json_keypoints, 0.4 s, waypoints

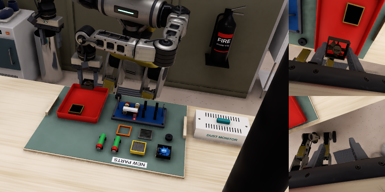R 325 -246 1024, 0 0 -100, 17 -98 0, 60. L 401 -15 945, 0 1 -100, 27 -96 -1, 49. Camera 1172 513 1614, -74 -27 -62, -40 91 8
{"right": {"points": [324.4, -245.8, 1144.0, 317.7, -206.1, 1024.0, 331.5, -285.2, 1023.9]}, "left": {"points": [401.2, -15.5, 1065.2, 410.4, -48.0, 945.0, 391.4, 18.5, 945.5]}}

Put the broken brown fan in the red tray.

{"right": {"points": [324.4, -246.0, 1143.9, 317.6, -206.2, 1024.0, 331.5, -285.2, 1023.9]}, "left": {"points": [403.3, -41.4, 1012.5, 413.3, -73.0, 892.6, 394.9, -10.4, 892.3]}}
